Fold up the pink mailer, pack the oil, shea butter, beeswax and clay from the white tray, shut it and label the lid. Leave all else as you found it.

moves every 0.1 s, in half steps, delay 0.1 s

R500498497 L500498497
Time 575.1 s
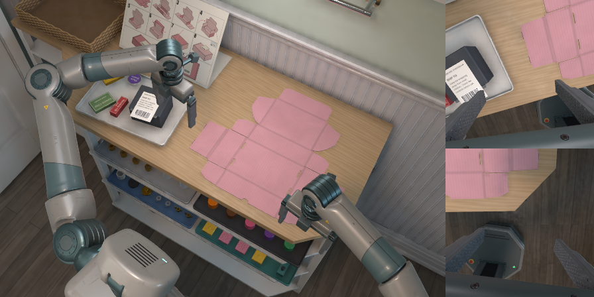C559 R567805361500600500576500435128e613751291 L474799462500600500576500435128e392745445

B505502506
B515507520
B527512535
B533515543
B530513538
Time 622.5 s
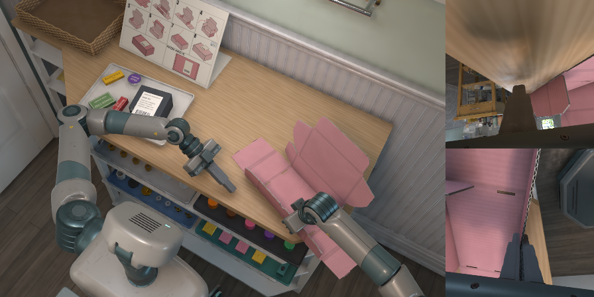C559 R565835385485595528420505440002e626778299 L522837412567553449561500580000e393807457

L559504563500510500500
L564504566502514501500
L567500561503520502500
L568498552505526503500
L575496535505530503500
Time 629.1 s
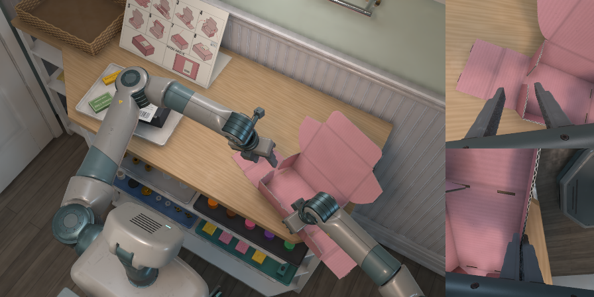C559 R565835385485595528420505440002e626779299 L548819427540589519581474448054e449761458

L517518485563550497500
L528536495554542496500
L549572517534528497500e536538494
L562600533
L552584534506504499500
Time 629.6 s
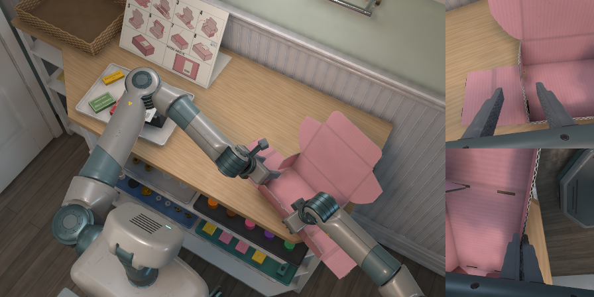C559 R565835385485595528420505440002e626779299 L554826427551577538561499420060e457764456

L528550519
hold
hold
L500500500
hold
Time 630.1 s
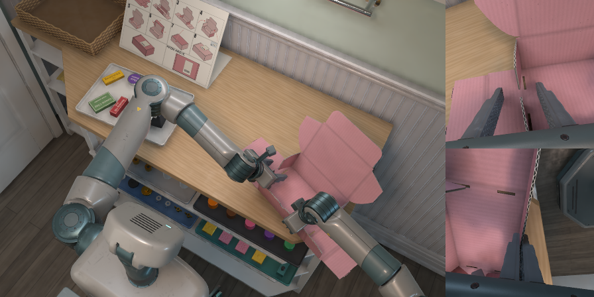C559 R565835385485595528420505440002e626779299 L559835430552576539560500420060e459769456

L505496503505500493497
L514490505515500479500
L521484508526500467497
L526480508530500460500
L523480506527500465497
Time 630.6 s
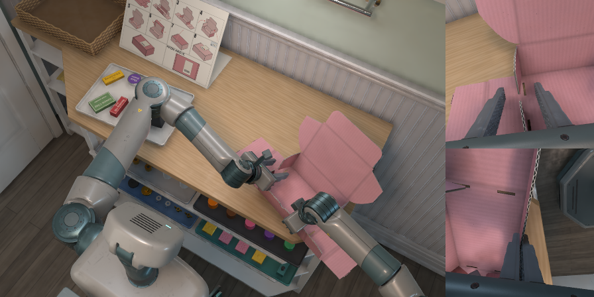C559 R565835385485595528420505440002e626779299 L562833431562563546560500420054e459773456

L513486502516500477500
L506492499508500489497
hold
L500500500501500498497
hold
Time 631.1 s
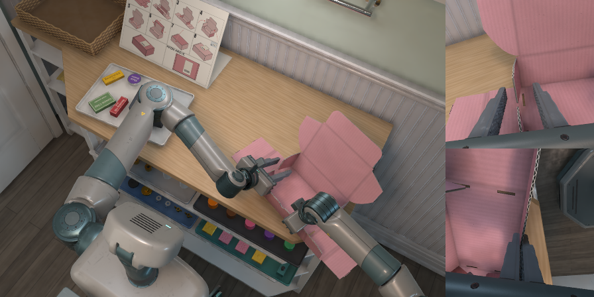C559 R565835385485595528420505440002e626779299 L564831432568553551560500420045e460776456

L500500500500500500497
hold
L500500500500500500497
hold
L500500500500500500497
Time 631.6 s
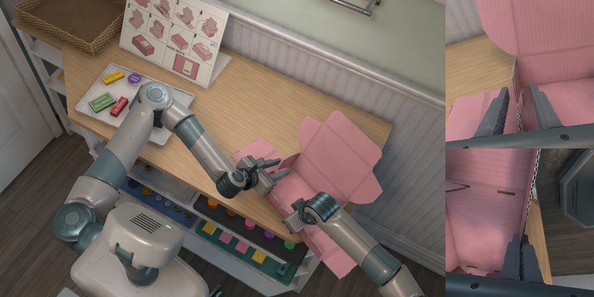C559 R565835385485595528420505440002e626779299 L564831432568553551560500420039e460776456

hold
L499500502500500500497
hold
L499500502500500500497
hold
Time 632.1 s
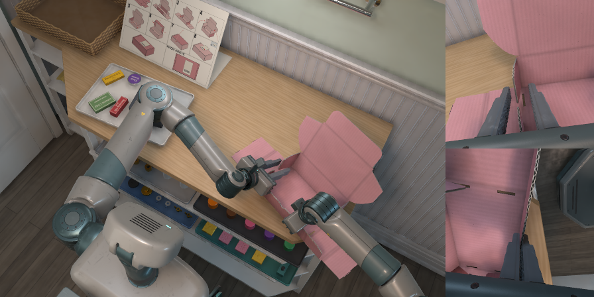C559 R565835385485595528420505440002e626779299 L564831432568553551560500420030e460776456

L498500499500500500497
hold
L500498500500500500497
hold
L500498500500500500497
